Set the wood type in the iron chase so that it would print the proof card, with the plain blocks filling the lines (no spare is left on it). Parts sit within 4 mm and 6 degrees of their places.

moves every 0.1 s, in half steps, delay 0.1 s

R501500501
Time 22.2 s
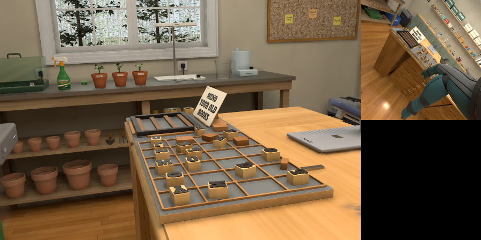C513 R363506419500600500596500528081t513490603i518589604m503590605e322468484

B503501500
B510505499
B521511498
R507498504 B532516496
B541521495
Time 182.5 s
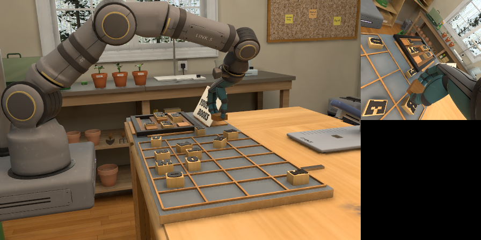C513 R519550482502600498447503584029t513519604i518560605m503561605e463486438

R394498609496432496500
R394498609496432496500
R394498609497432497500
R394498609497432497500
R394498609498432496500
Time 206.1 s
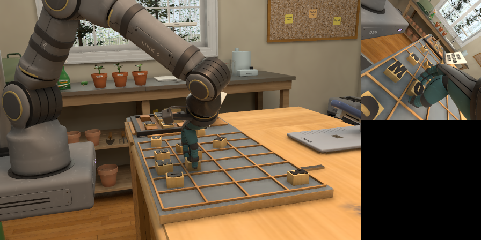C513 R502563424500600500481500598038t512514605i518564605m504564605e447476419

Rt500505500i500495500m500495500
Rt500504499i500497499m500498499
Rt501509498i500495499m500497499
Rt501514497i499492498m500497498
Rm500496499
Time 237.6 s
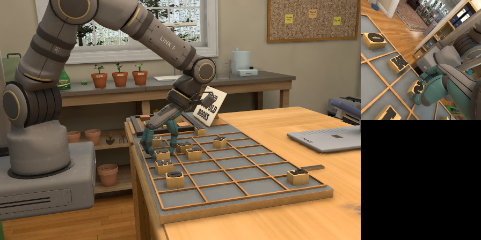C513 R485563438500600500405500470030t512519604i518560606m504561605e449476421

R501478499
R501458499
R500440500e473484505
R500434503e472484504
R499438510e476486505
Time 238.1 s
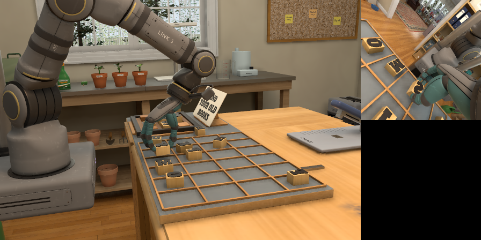C513 R485557438500600500405500470030t512519604i518560605m504561605e446474422

R494456530499502499500
R489476558
R481490593500502497500
R478498622501504496500
R473500642503504494500
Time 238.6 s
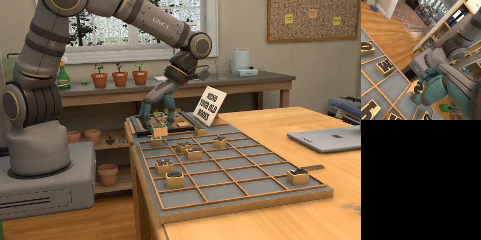C513 R484549446501600500404501470030t512519604i518560605m504561605e443472424

R470500651503504494500
R469500655504504496500
R468500657504504496500
R468500657504504496500
R469500655503504494500
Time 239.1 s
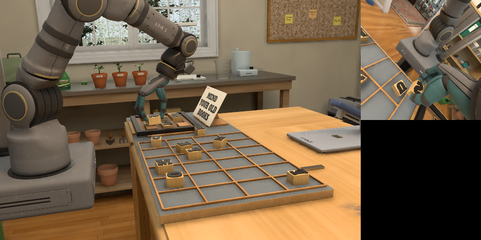C513 R477549480506600501404506473030t512519604i518560605m504561605e452476435

R469500655503504494500
R471502656503506494500
R469504655503506494500
R470510651
R473518637503504494500
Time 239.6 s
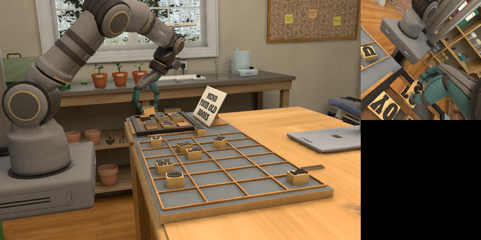C513 R470549512509600501403510476030t512519604i518560605m504561605e459485454

R478524614
R485528580
R493524545503502497500
R498518520
hold
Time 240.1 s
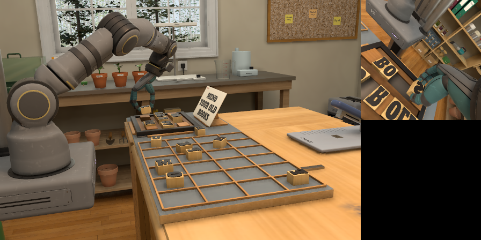C513 R466554531511599502403512478030t512519604i518560605m504561605e460494466

hold
hold
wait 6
R503498497
hold
hold
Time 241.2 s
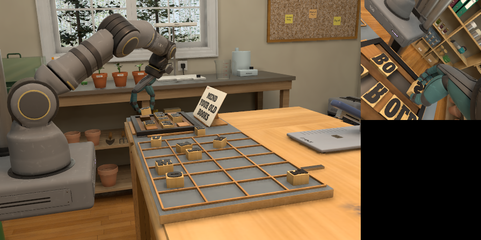C513 R467555532512599503403513478030t512519604i518560605m504561605e460494467

R500502497
R500508497497500500500
R498518496
R500524497
R500524497
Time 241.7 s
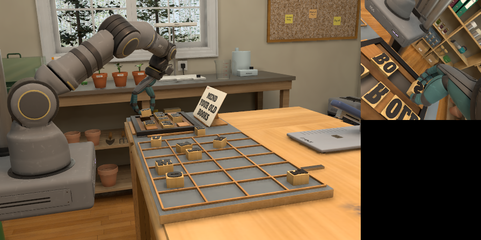C513 R466557532512599501403512478030t512519604i518560605m504561605e460495467

R500518497
R497512497
hold
R500506500499500507500
R503506503498500511500
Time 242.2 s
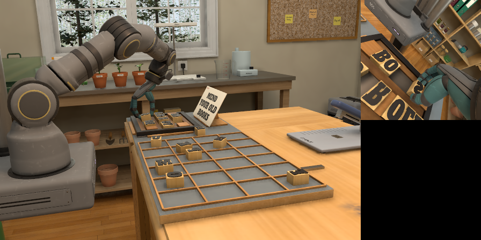C513 R466560532512599501403512478030t512519604i518560605m504561605e461496467

R506508505496500519500
R506506505496500519500
R506504503498500514500
hold
hold
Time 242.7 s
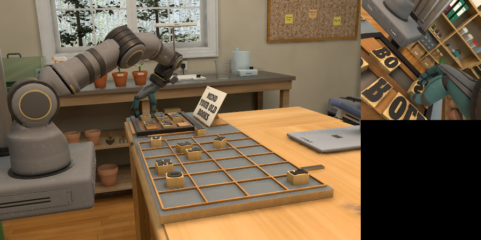C513 R466561533501600499403501478030t512519604i518561605m504561605e462501471

R501500499
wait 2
Rt500506499i500496499m500497499
Rt500501500i500499500m500499500
Rt500499500i500501500m500501500
Rt500498500i500502500m500502500
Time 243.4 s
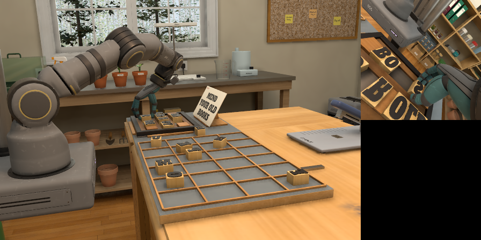C513 R466562533501600499403501478031t512518604i518561605m504562605e462502471

Rt500498500i500502500m500502500
Rt500498500i500502500m500502500
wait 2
Rt500499500
Rt501499500
R500494497
R500484497
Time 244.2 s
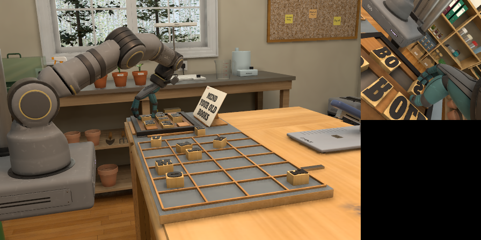C513 R467562533501600499403501478037t512515604i518564605m504564605e462502471

R501470496t500499500
R503456494
R508450480
R516454460500498500500
R528468430499494501500
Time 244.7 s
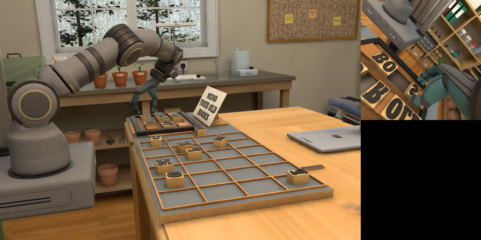C513 R467555532501600499403501478037t513514604i518564605m504564605e462498468

R540482400500492500500
R549492378500490500500
R553496363500490500500
R554498358499488501500
R555498357499488501500
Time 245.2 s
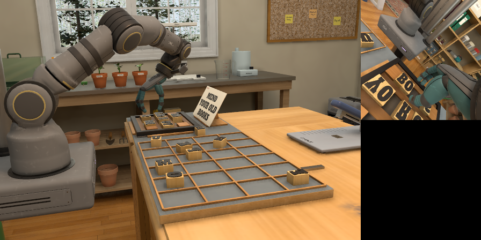C513 R475552513501600499404501473038t513514604i518564605m504564605e463491455

R555498357499488501500
R557498358500488500500
R555498357500488500500
R554500358500490500500
R552504360499490501500
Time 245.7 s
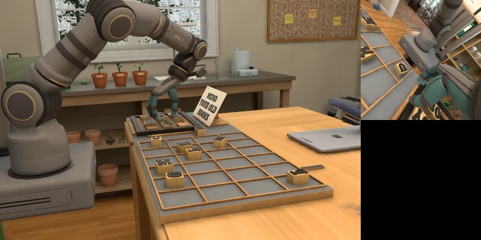C513 R486551484501600500406501465038t513514604i518564605m504564605e461484438

R553508363499490501500
R549516375499490501500
R542524397500492500500
R530530427500494500500
R517528458
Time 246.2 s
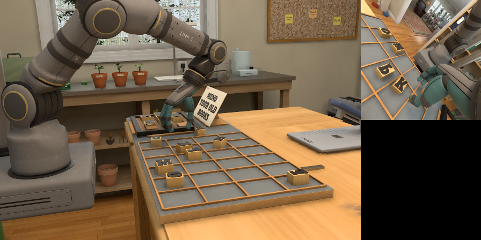C513 R498554455500600500409500458038t513514604i518564605m504564605e459483427

R508520480
hold
hold
hold
hold
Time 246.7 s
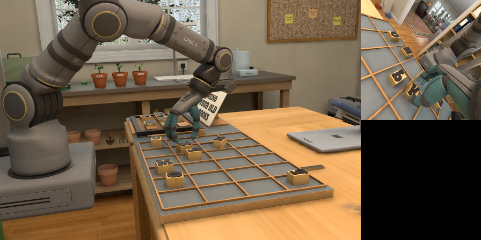C513 R499558451500600500410500457038t513514604i518564605m504564605e460484426

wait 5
R499500501
hold
hold
hold
hold
R500510500500498500500t500498500i499502500m500502500
R500520500500496500500e508510494
R500528500t500498500
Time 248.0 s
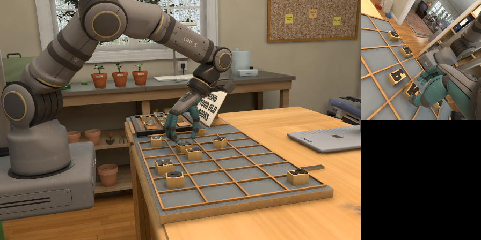C513 R499558452500600500410500457038t513514604i518564605m504565605e460484426

R501528499i500501500
R500520500
hold
hold
hold
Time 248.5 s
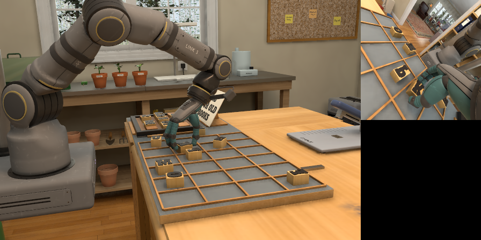C513 R499563452500600500410500456041t512512604i518566605m504566605e462486425

hold
Rt500505500i500495500m500495500
hold
Rt500505500i500495500m500495500
Rt500504500i500496500m500496500
Rt500501500i500499500m500499500
Rt501506499i500496499m500498499
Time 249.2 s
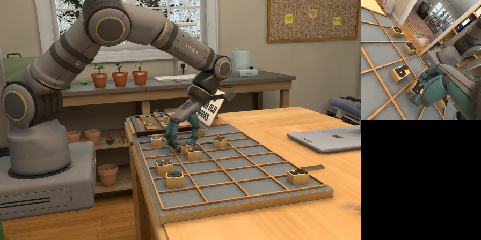C513 R499563452500600500410500456032t513517604i518561605m504561606e462486425

Rt501512498i500493499m500497499
Rt501513497i500492498m500496498
Rt501514497i500491498m500495498
Rm500494499
hold
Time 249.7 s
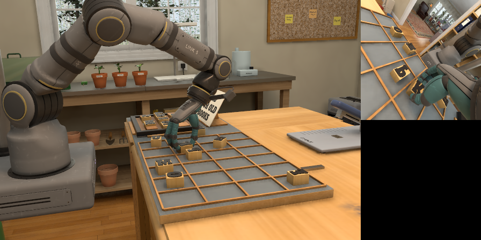C513 R499563452500600500410500456030t513518604i518560605m504560605e462486425

Rm500495499
R501492499
R501478499
R501458499
R500440500
